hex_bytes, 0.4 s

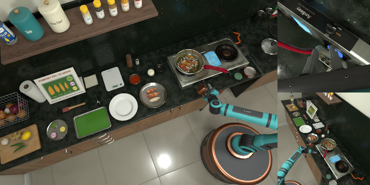R 481 1351 614, 0 40 92, -60 73 -32, 26. Base. Camera 1498, -5 92 39, 100 6 0

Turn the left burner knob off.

99B986A3E96D7AB2BEC3B800800800
